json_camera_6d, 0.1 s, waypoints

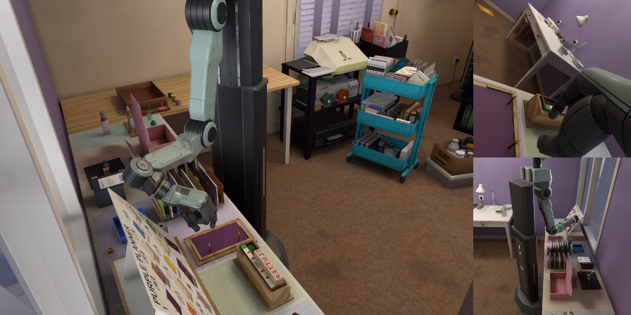R -102 211 1103, 29 88 38, 95 -22 -20, 18, tips 20 31 148, 20 82 150, 8 53 90, -14 48 80. Base. Camera 888, -4 -85 -52
{"arm": {"position": [-0.102, 0.211, 1.103], "rotation": [0.092, -0.418, 0.904, 0.954, -0.224, -0.201], "gripper": 0.018, "thumb": [0.020, 0.031, 0.148], "index": [0.020, 0.082, 0.150], "middle": [0.008, 0.053, 0.090], "ring": [-0.014, 0.048, 0.080]}, "base": [0.000, 0.000, 0.000]}

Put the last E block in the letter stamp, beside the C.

{"arm": {"position": [-0.130, 0.205, 1.113], "rotation": [0.187, -0.400, 0.897, 0.935, -0.206, -0.287], "gripper": 0.017, "thumb": [0.020, 0.030, 0.148], "index": [0.020, 0.082, 0.150], "middle": [0.008, 0.053, 0.089], "ring": [-0.014, 0.048, 0.079]}, "base": [0.000, 0.000, 0.001]}
